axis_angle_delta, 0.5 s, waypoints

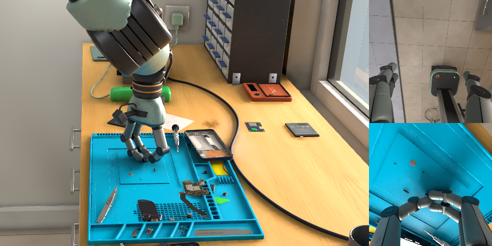R 354 -510 5, -1 -1 -100, 77 64 -1, 0, tips 0 -7 129, 12 5 131, -12 4 130. L 544 237 141, 0 0 -100, 0 -100 0, 126, tips 0 75 145, 12 -74 147, -12 -74 147. Camera -802 -389 577, 91 -16 -38, -15 -99 6

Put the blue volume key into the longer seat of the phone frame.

right position: 0.0 0.0 1.3; rotation: 0.66 -0.76 0.02 0.7; thumb: 0.0 0.2 -0.1; index: 0.0 -0.3 -0.2; middle: 0.0 0.0 0.0
left position: 0.0 0.0 0.0; rotation: -0.63 -0.78 0.05 0.1
